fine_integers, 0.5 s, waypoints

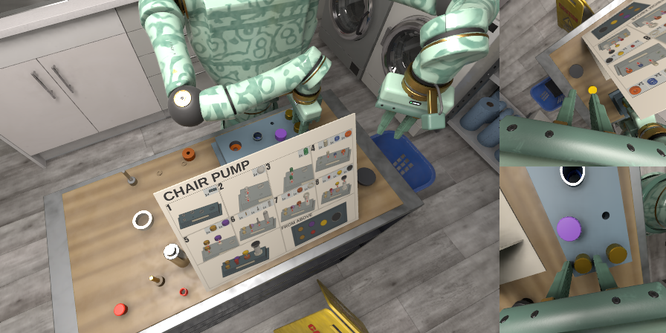R 361 66 81, 1 0 -100, -99 -11 -1, 37. L 540 185 255, 0 -1 -100, -55 -84 1, 24. Base. Camera 817 -162 729, -48 8 -87, 22 98 -3
36139,6646,8050,-23361,20924,-46,3678,54047,18527,25539,30026,-9002,17,2364,0,0,0

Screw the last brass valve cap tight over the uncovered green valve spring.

36148,6689,8064,-25689,17991,-21,2179,54045,18543,25546,30032,-9003,13,2364,-3,1,-1
